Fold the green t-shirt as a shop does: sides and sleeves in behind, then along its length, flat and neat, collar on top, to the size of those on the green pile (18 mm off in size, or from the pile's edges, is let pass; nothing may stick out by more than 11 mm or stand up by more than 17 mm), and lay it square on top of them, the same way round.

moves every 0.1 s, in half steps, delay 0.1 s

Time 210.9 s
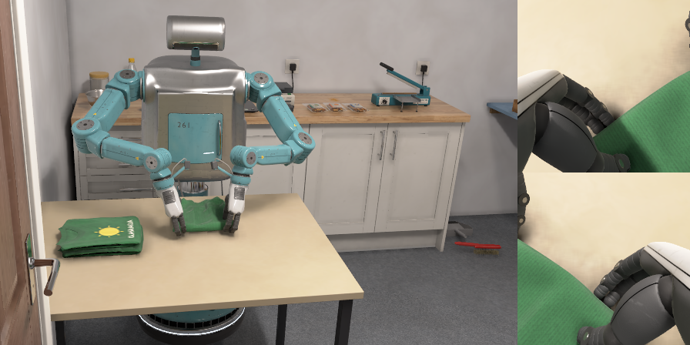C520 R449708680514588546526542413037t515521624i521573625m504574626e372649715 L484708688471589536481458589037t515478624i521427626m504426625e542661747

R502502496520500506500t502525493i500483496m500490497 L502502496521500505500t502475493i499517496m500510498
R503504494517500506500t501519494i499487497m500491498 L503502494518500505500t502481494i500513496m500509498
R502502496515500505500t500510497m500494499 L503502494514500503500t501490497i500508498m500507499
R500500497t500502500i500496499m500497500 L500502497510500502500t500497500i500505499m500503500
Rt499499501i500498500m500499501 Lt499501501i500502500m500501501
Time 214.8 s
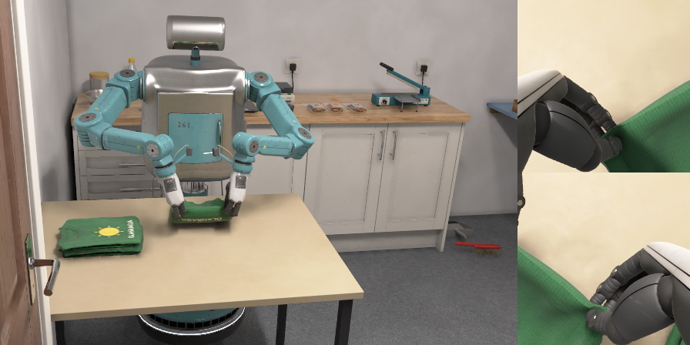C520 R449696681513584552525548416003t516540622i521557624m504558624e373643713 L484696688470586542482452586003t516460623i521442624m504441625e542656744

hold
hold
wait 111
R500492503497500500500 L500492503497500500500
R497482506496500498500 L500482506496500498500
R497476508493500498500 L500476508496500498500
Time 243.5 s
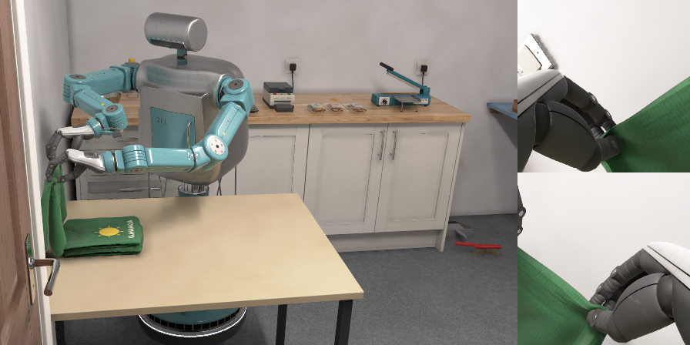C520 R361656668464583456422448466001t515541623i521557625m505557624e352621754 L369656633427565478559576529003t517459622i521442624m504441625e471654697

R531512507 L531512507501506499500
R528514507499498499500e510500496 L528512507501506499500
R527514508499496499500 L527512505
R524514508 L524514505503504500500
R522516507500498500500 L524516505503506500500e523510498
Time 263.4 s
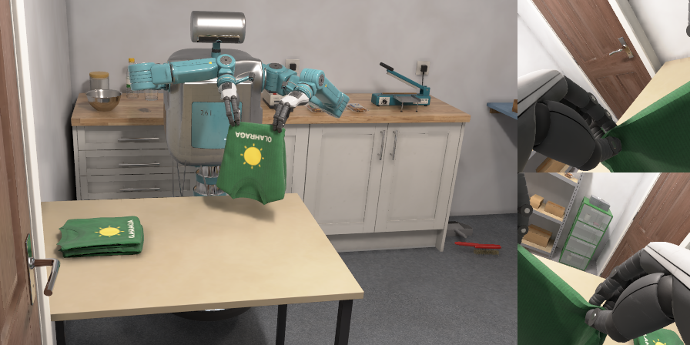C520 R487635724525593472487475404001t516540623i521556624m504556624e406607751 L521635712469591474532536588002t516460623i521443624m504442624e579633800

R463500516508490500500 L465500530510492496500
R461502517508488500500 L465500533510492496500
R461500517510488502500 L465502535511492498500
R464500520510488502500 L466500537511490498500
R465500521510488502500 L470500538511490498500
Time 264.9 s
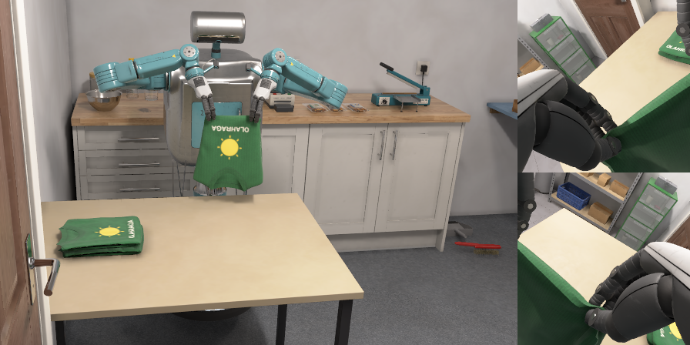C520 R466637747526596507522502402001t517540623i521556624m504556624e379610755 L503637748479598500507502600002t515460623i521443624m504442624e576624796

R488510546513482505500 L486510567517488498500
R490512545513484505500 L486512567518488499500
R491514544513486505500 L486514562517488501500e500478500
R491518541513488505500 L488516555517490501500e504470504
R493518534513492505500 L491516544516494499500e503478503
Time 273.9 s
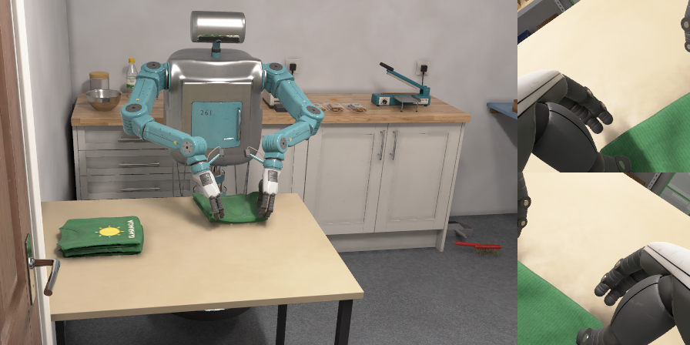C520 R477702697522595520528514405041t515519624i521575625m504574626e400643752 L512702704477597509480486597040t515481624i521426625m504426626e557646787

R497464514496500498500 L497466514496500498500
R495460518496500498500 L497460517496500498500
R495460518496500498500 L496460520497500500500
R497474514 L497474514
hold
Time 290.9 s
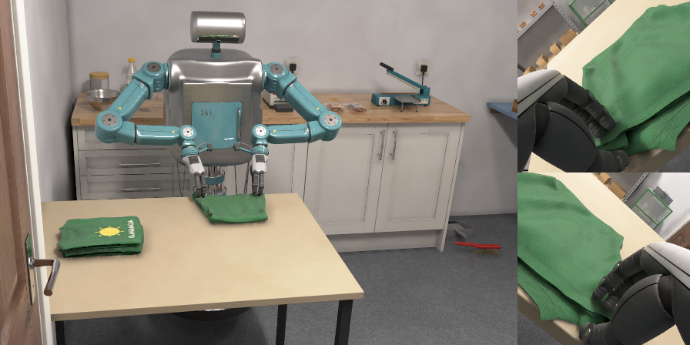C520 R458710748512598485525482405025t515526624i521567625m504564625e375657765 L508709757495598481484518597025t515474624i521435626m504434625e577659812

R502500496t500504500i500496500m500495500 L500502497t500496500i500506500m500505500
R500500497t500504500i500496500m500495500 L502502496t500496500i500506500m500505500
R500500497t500504500i500495500m500495500 L502500496t500496500i500506500m500505500
R499500496t500504500i500495500m500495500 L502500496t499496500i500506500m500505500
R500500497t500504500i500495500m500495500 L500500497t499496500i500506500m500505500
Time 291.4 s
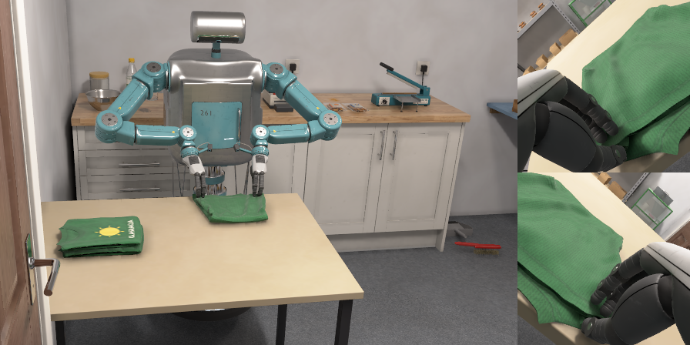C520 R459710747512598485525482405012t515532624i521561625m504557625e375656765 L508709756495598481484518597011t516468624i521443626m504441626e577659811

Rt500504500i500495500m500495500 Lt500496500i500507499m500506500
Rt500504500i500495500m500494500 Lt500495500i500507499m500506500
Rt500504500i500495500m500494500 Lt500495500i500506499m500506500
Rt500505500i500494500m500495500 Lt500495500m500506499
Rt500505500i500494499m500496499 Lt500493499m500506499
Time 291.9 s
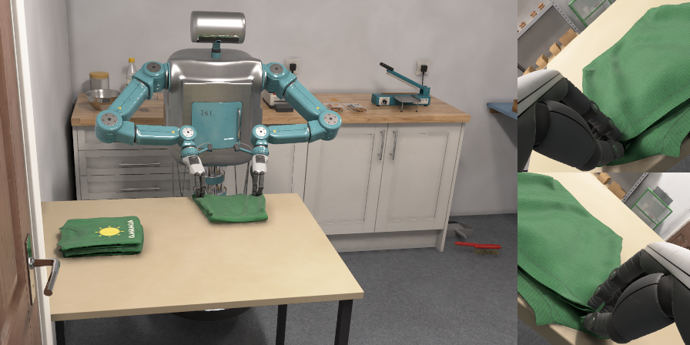C520 R459709747512598485525482405001t515536625i521554626m504550626e375656765 L508709755495598481484518597000t515464625i521451625m504448626e576659811

Rt500507499i500493498 Lt500492500
Rt500507498i499495498m500496498 Lt500492499
Rt501512496i499492497m501494497 Lt501491499
Rt502517494i498490496m501493496 Lt501493498i500501500
Rt502518494i498489496m501493496 Lt501488495i499505498m501505497
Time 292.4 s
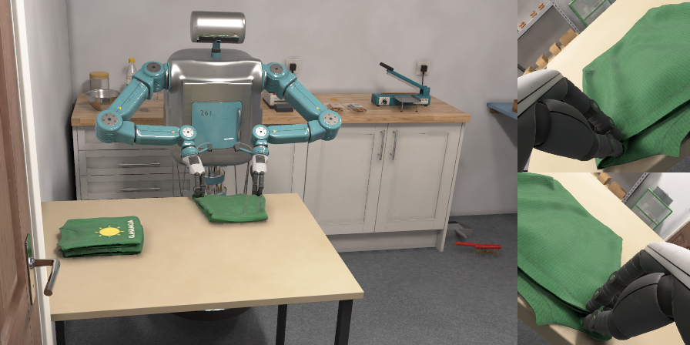C520 R459709747512598485525482405000t515536625i522550625m504549626e375656765 L508709755495598481484518597000t514460626i521451625m504451626e576659811

Lt502484493i499509496m501507496
Ri499490496 Lt502484494
hold
hold
R500496500 L501496499
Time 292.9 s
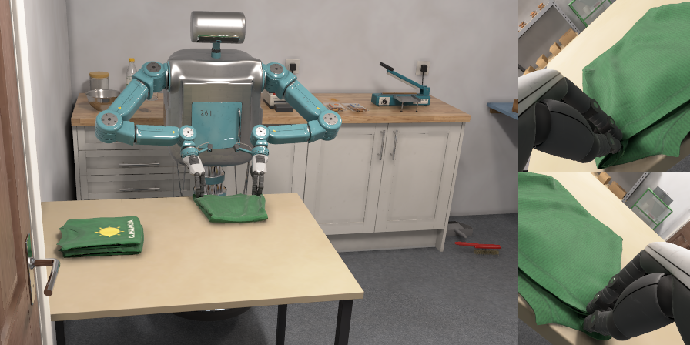C520 R459709747512598485525482405000t514535626i520549625m504549626e375656765 L508709755495598481484518597000t514458625i522451625m504452626e576659811

R500490497 L501488499
R500484497 L501484499
R500482497 L499482499
R500482497 L499482499
R501484499 L500484497
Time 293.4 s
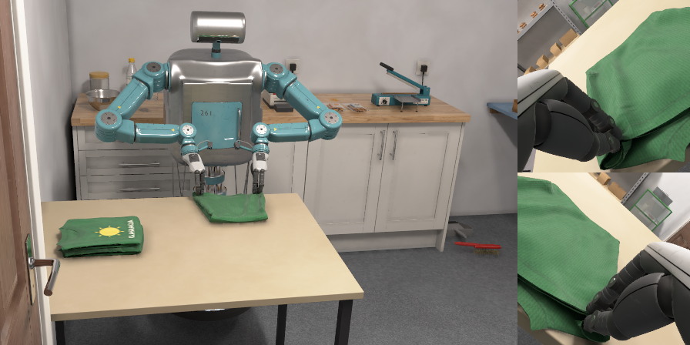C520 R459706746512598485525482405000t514535626i521549625m504548626e374655764 L508706755495598481484518597000t514457624i522451625m504453625e577658810

R500490500 L501492499
hold
hold
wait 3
R502490496 L502490496
R503480489 L500478492
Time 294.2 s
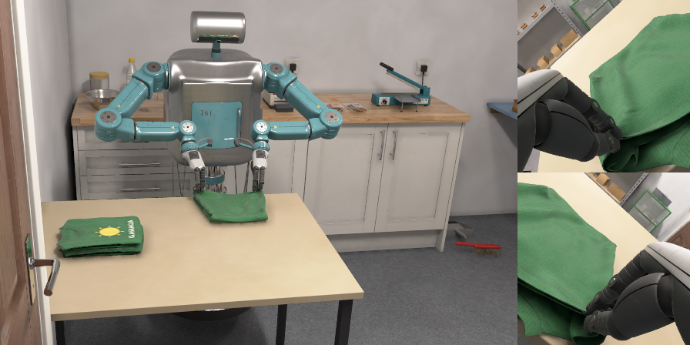C520 R459704746512598485525482405000t514535626i521549625m504548626e374654764 L508704755495598482484517597000t514457624i522451625m504453625e577657810

R505474485e502476487 L502472487
R503472483503500500500e502474487 L502470485
R504466480 L503466483501500501500
R504464477 L503464483503500500500e505474485
R505464476501500501500 L504462480503500500500
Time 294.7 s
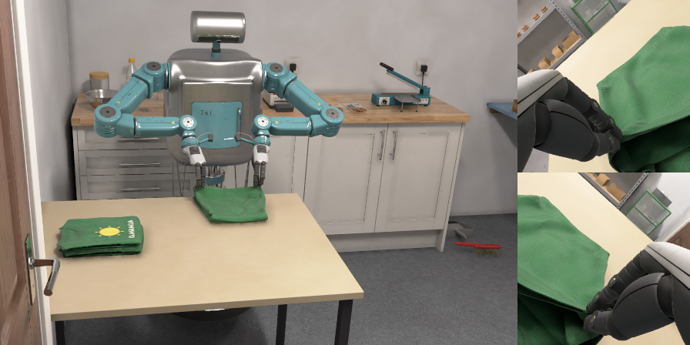C520 R460697742512598486525483405000t514535626i521549625m504548626e375648761 L509697751494598482484517597000t514457624i522451625m504453625e578652807

R507462475 L505462476
R507462472503500500500 L507462475503500500500
R505462470 L507462475503500500500
R506464468504500502500 L507464472504500502500
R508466468506500503500 L507464469506500500500
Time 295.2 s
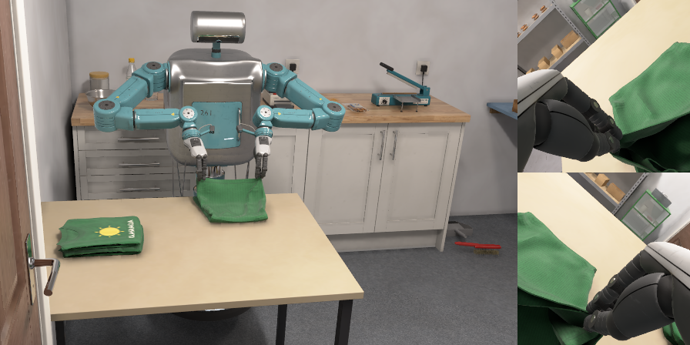C520 R461687735512599488525485404000t514535626i521549625m504548626e376643758 L510687745495599484484515598000t514457624i522451625m504453625e578646804

R510464466507500502500 L508466468507500502500
R507466466506500500500e509470489 L507466466507500502500
R507468466507500502500 L507468466507500502500
R508470465507500502500 L506470468507500502500e496472484
R508472465507500502500 L507472466506500500500
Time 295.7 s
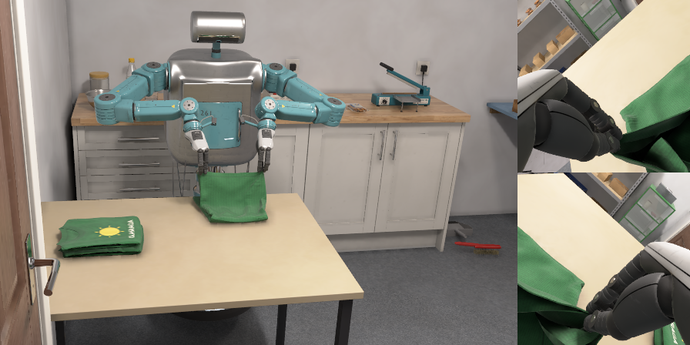C520 R463679726510599494525492404000t514535626i521549625m504548626e378636755 L512678737493599491484508598000t514457624i522451625m504453625e576640799

R507474466504500502500 L507474466506500500500
R507476469504500502500 L507478469506500500500
R505480470506500500500 L508482471504500502500
R505482473506500500500 L507484472504500502500
R505484476504500502500 L505484473504500502500
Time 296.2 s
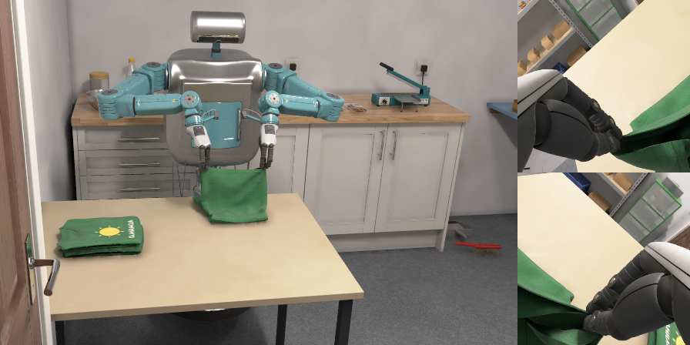C520 R464673718509600499525497403000t514535626i521549625m504548626e382632754 L514673729493600496484503599000t514457624i522451625m504453625e574636796

R507486478 L504488477504500502500
R504490480503500500500 L505492482503500500500
R503494489 L503494489
hold
hold
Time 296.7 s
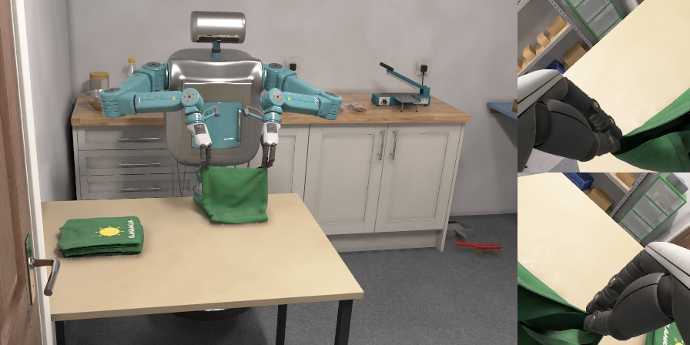C520 R466670714508600502525500403000t514535626i521549625m504548626e384631753 L515670724492600499484500599000t514457624i522451625m504453625e572635794

hold
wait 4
B504500500
B515500500
R500502497 L500502497 B529500500
R500504494501500501500 B543500500
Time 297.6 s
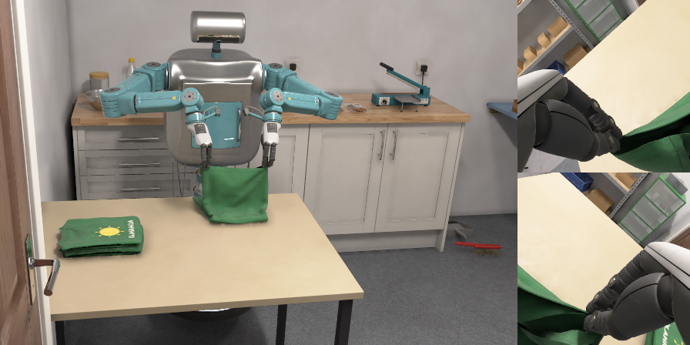C520 R466669711508600501525499403000t514535626i521549625m504548626e385631747 L515669721492600498484501599000t514457624i522451625m504453625e574635788

R500504494 B553500500
B557500499
B556500499
B551500500
B542500500
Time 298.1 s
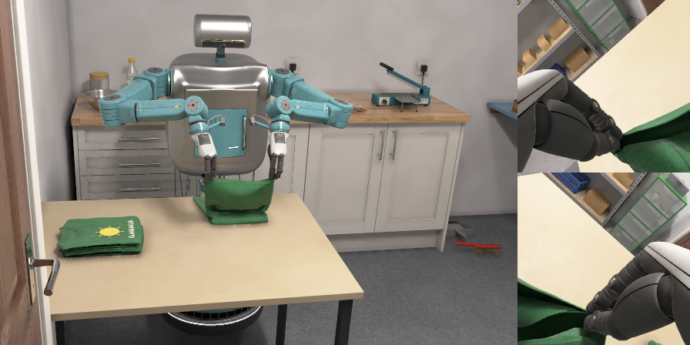C520 R472670682508600502525500403000t514535626i521549625m504548626e391631718 L521670692492600499485500599000t514457624i522451625m504453625e580635759

B528500500
B513500500
hold
hold
hold
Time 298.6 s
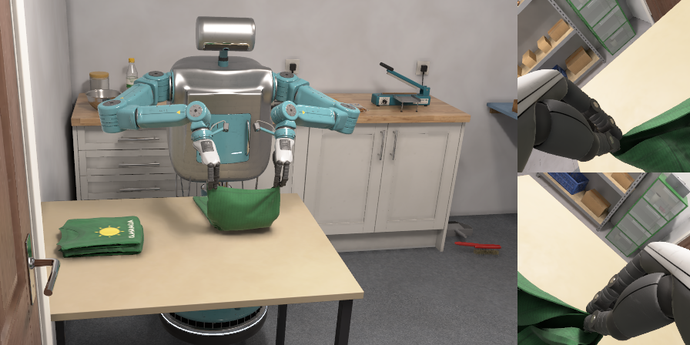C520 R474670672508600502525500403000t514535626i521549625m504548626e393631711 L523670682492600499485500599000t514457624i522451625m504453625e581635751

hold
hold
hold
hold
hold
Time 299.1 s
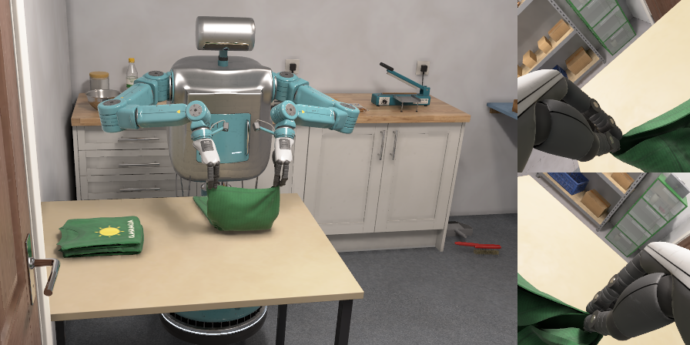C520 R474670672508600502525500403000t514535626i521549625m504548626e393631711 L523670682492600499485500599000t514457624i522451625m504453625e581635752

hold
hold
hold
hold
hold
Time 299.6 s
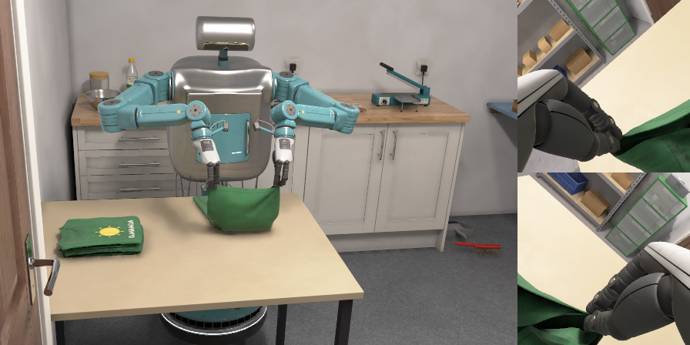C520 R474670672508600502525500403000t514535626i521549625m504548626e393631711 L523670682492600499484500599000t514457624i522451625m504453625e581635751

hold
hold
hold
hold
hold
hold
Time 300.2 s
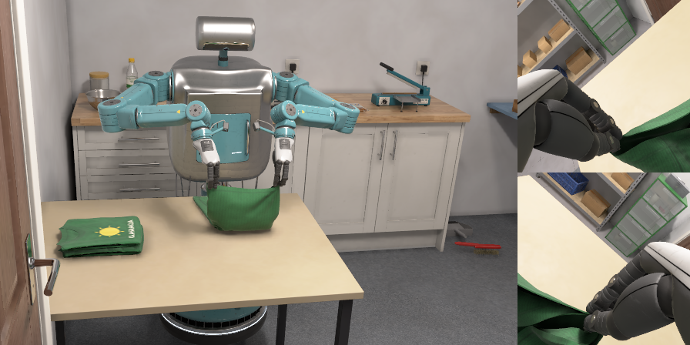C520 R474670672508600502525500403000t514535626i521549625m504548626e393631711 L523670682492600499484500599000t514457624i522451625m504453625e581635751

hold
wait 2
R502502490 L502504490
R504506480 L504506480
R505510473503500500500 L505510473503500500500
R505512470 L505510470
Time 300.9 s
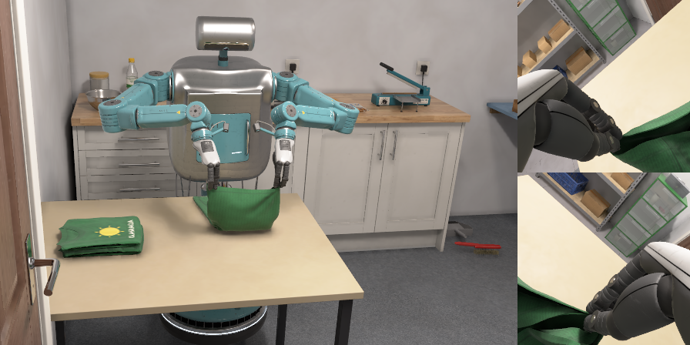C520 R475671669508600502525500403000t514535626i521549625m504548626e394631710 L524671680492600499485500599000t514457624i522451625m504453625e580635750

R504512469 L504512469
R506514468501500501500 L506514465501500501500
R507518463 L507518463503500500500
R507522461503500500500 L507522461503502500500
R507524461503500500500 L507524461503502500500
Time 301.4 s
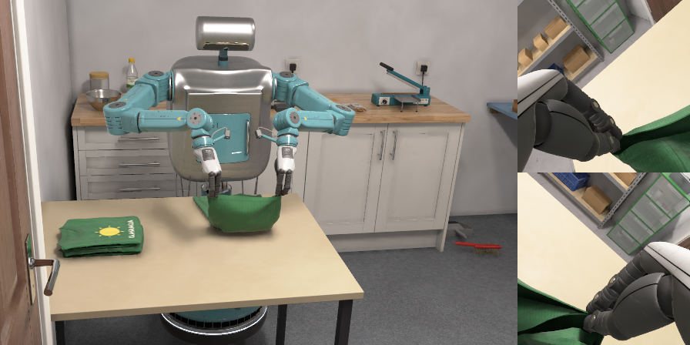C520 R476675661507600504525503403000t514535626i521549625m504548626e399633709 L525675671492600502485497599000t514457624i522451625m504453625e575636747

R507526461 L507526461501500501500
R509528462501500501500 L507528461501500501500
R507532461 L509532462
R507536461 L509536462
R509540462 L509540462500500500500
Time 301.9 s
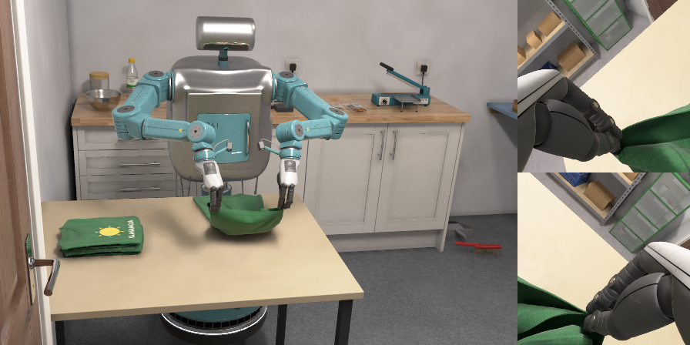C520 R478682650506600507525505403000t514535626i521549625m504548626e406636709 L527682661491600504486495599000t514457624i522451625m504453625e568639743

R508542465 L509542462
R507544466 L507544463
R506544468 L506546468
R505544470e535510503 L505544470
R507542475e534510504 L507540475
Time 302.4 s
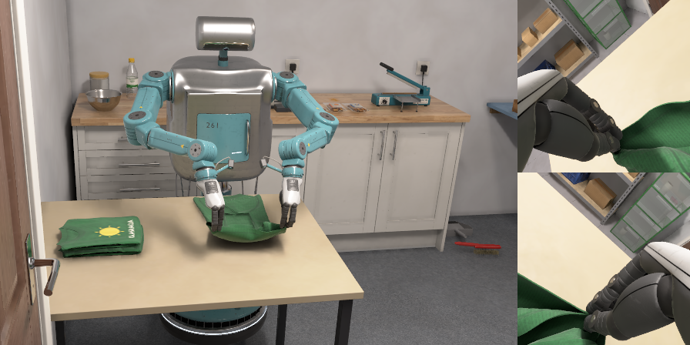C520 R480694641506600507525505403000t514535626i521549625m504548626e416640709 L529694651491599504486495599000t514457624i522451625m504453625e559642740

R505538479496502498500e528512504 L505538479496500498500
R503536483e524516505 L503536483
R503532483496500498500 L502534485496500498500
R503530486496500498500 L503530486494500500500
R503526489496500498500 L503528489494500500500
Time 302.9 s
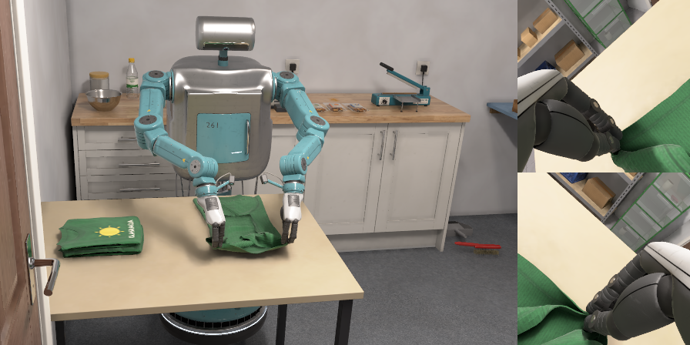C520 R481703636507600504525503403000t514535626i521549625m504548626e422643711 L530703646492600502486497599000t514457624i522451625m504453625e552645739

R500524492496500498500 L502524490
R500522494 L500520492497500500500
R500512494497500500500 L502512496
hold
hold
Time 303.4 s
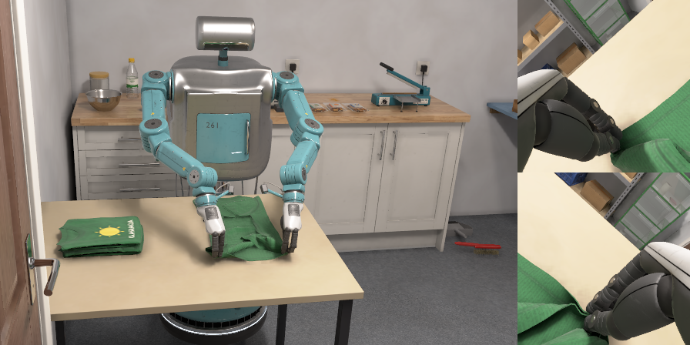C520 R481708634508600502525500403000t514535626i521549625m504548626e425645712 L530708644492600499486500599000t514457624i522451625m504453625e549647738

hold
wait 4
L500500497499500499500t502487495m501504498
L502500496t502495497i499502499m500497499
L502498496497500500500t501510500i499488501m500484501
L503496494t500522501i500484500m500481501
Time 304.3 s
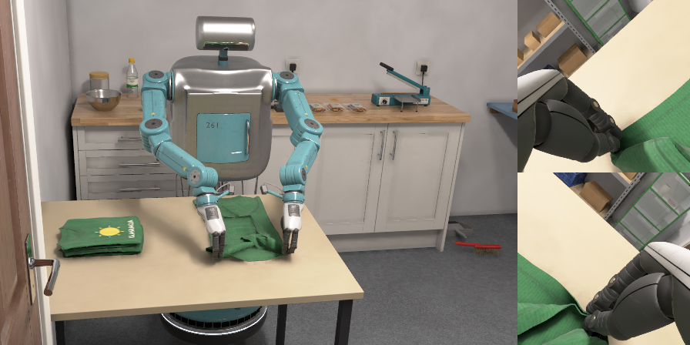C520 R481708634508600502525500403000t514535626i521549625m504548626e425645712 L531708644492600498486501599000t515458624i522448625m504448625e549647738

L503496497497500500500t500522501i500483501m500479501
L501494499497500500500t500513500i499487500m500488500
L500492500497502497500
L500486500497506497500
L500476500497508497500
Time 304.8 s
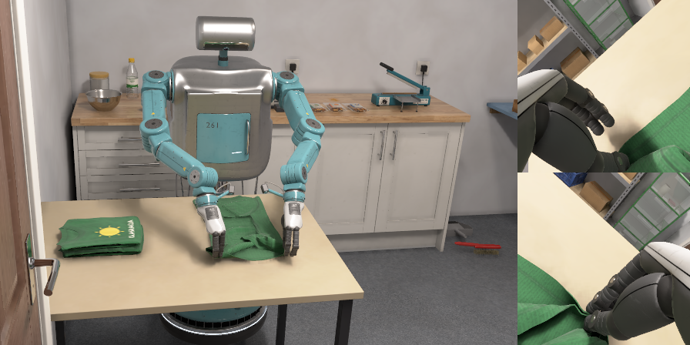C520 R481708634508600502525500403000t514535626i521549625m504548626e425645712 L531706643493600496487503599034t515478624i521429626m504428626e551647739

L500468503499510499500i500499500
L498468504499512496500e523482501
L500476503499514496500
L497484503497518497500
R500502500 L494488505497522497500
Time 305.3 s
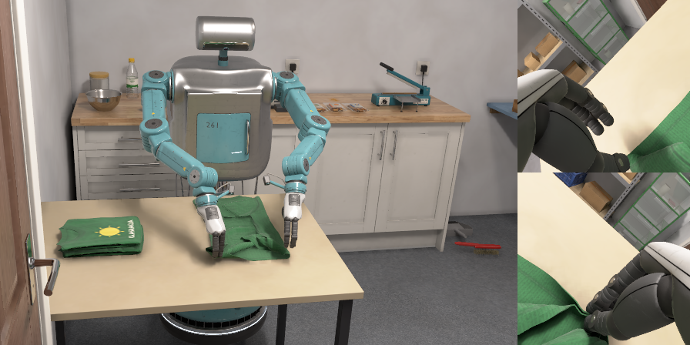C520 R481708634508600502525500403000t514535626i521549625m504548626e425645712 L531699644496600494499506600035t515478624i521428626m504428626e556644739

L493490510497524494500
L490492512497524494500
L487494512496524496500
L484494515496524496500
L481494518496526496500
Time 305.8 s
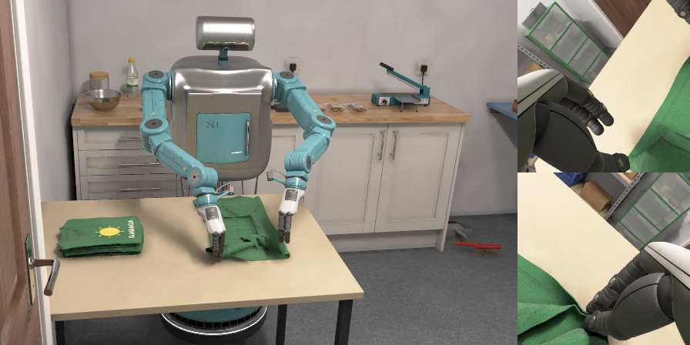C520 R481708634508600502525500403000t514535626i521549625m504548626e425645712 L528697647499600491521509597035t515478624i521428626m504428626e561644741

L479496519497526494500
L478498520499524496500
L476498525499524496500
L475498526496524496500
L471498527496524496500
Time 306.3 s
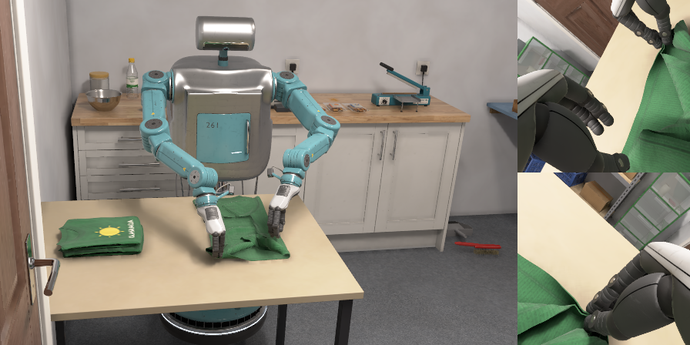C520 R481708634508600502525500403000t514535626i521549625m504548626e425645712 L522696652501599488543510590035t515478624i521428626m504428626e565645744

L471498527497524494500
L469498526499524496500
L481500518499516499500
hold
hold
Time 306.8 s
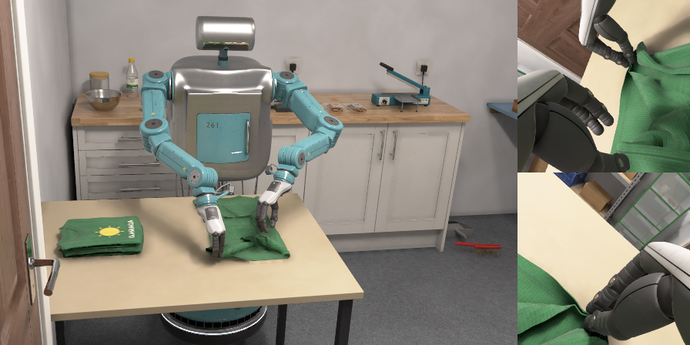C520 R481708634508600502525500403000t514535626i521549625m504548626e425645712 L517696658502599486556510582035t515478624i521428626m504428626e567646745

hold
L502506496501500499500
L503512492501502499500
L505518490503502497500
L505522490503504497500
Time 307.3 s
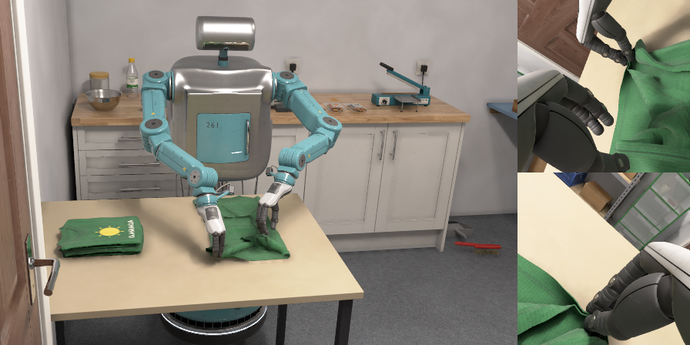C520 R481708634508600502525500403000t514535626i521549625m504548626e425645712 L517698656503599487557509582035t515478624i521428626m504428626e565646744

L505524490503504497500
L505524490503504497500e483500491
L502524493503504497500e485500492
L502524496
L501524499501502499500
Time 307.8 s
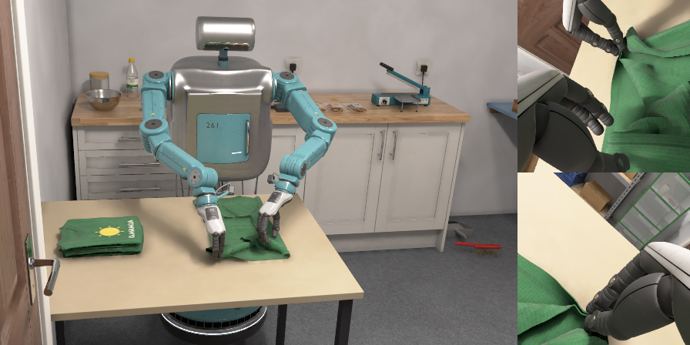C520 R481708634508600502525500403000t514535626i521549625m504548626e425646711 L518704654505599490560505580035t515478624i521428626m504428626e561647742

L501522499
L499518499
L500516500
L500514500
L500512500
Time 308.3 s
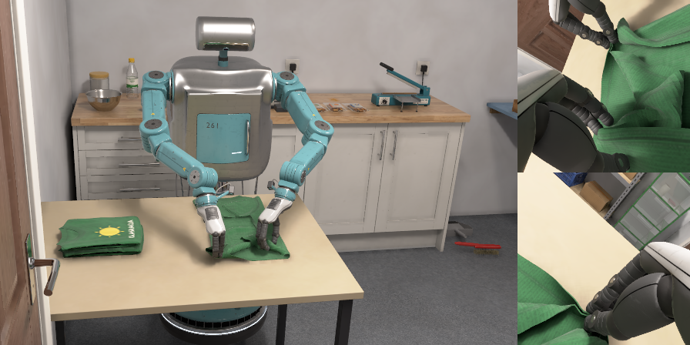C520 R481708634508600502525500403000t514535626i521549625m504548626e425646711 L518709654505599490561505579035t515478624i521428626m504428626e559649742

L500506500
L500502500
hold
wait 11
Lt500496500i500505500m500505500
Lt500495500i500506500m500506500
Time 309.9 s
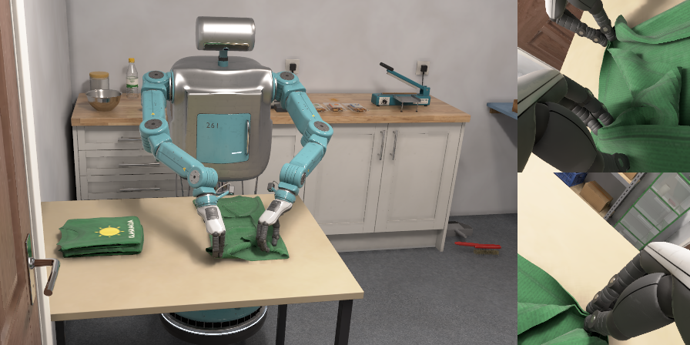C520 R481708634508600502525500403000t514535626i521549625m504548626e425646712 L518710654505599490561505579033t515477624i521429626m504429626e558650742

Lt500495500i500506500m500506500
Lt500496500i500506500m500506500
Lt500496500i500506500m500506500
Lt500496500i500506500m500506500
Lt500496500i500506500m500506500
